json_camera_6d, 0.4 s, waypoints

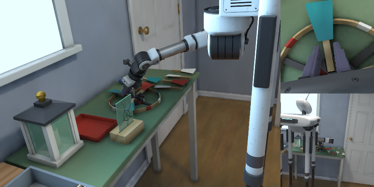R -73 -5 1337, -38 63 68, 62 -37 69, 24. Base. Camera 565, -11 -91 -40
{"arm": {"position": [-0.073, -0.005, 1.337], "rotation": [-0.685, -0.686, 0.245, 0.619, -0.372, 0.691], "gripper": 0.024}, "base": [0.000, 0.000, 0.000]}

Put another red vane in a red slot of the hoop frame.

{"arm": {"position": [-0.041, -0.043, 1.340], "rotation": [-0.709, -0.671, 0.217, 0.581, -0.380, 0.720], "gripper": 0.024}, "base": [0.000, 0.000, 0.000]}
